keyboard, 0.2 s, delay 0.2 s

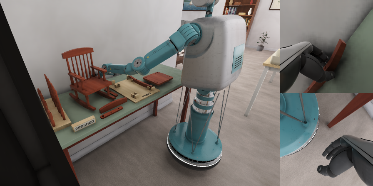R 686 873 1190, 50 74 -45, -56 67 49, 30, tips 15 24 124, 21 69 125, 4 69 125. L -364 518 1094, -41 91 -2, 66 28 -70, 22, tips 15 -27 125, 21 -64 126, 4 -64 126. Base. Camera 1260, 0 49 87, 100 0 0

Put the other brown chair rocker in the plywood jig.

L> x20 thumb 0 1 -1 index 0 -1 -1 middle 0 -2 0
